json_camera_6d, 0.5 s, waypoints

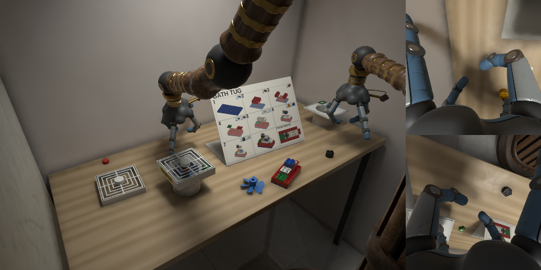R 612 -52 1164, 2 86 51, -99 7 -8, 41, tips 0 -30 163, 146 0 158, 0 30 163, -143 0 160. L -90 -21 1215, 12 61 78, 96 13 -24, 42, tips 0 31 163, 143 0 160, 0 -31 163, -147 0 156. Base. Camera 1432, -2 -86 -51
{"right": {"position": [0.612, -0.052, 1.164], "rotation": [0.104, 0.510, -0.854, -0.994, 0.072, -0.079], "gripper": 0.041, "thumb": [0.000, -0.030, 0.163], "index": [0.146, 0.000, 0.158], "middle": [0.000, 0.030, 0.163], "ring": [-0.143, 0.000, 0.160]}, "left": {"position": [-0.090, -0.021, 1.215], "rotation": [0.251, -0.778, 0.576, 0.961, 0.128, -0.245], "gripper": 0.042, "thumb": [0.000, 0.031, 0.163], "index": [0.143, 0.000, 0.160], "middle": [0.000, -0.031, 0.163], "ring": [-0.147, 0.000, 0.156]}, "base": [0.000, 0.000, 0.000]}

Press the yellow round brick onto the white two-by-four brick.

{"right": {"position": [0.612, -0.052, 1.164], "rotation": [0.104, 0.510, -0.854, -0.994, 0.072, -0.079], "gripper": 0.041, "thumb": [0.000, -0.030, 0.163], "index": [0.145, 0.000, 0.158], "middle": [0.000, 0.031, 0.163], "ring": [-0.147, 0.000, 0.156]}, "left": {"position": [-0.089, -0.029, 1.211], "rotation": [0.240, -0.786, 0.570, 0.964, 0.124, -0.234], "gripper": 0.042, "thumb": [0.000, 0.031, 0.163], "index": [0.147, 0.000, 0.156], "middle": [0.000, -0.031, 0.163], "ring": [-0.143, 0.001, 0.160]}, "base": [0.000, 0.000, 0.000]}
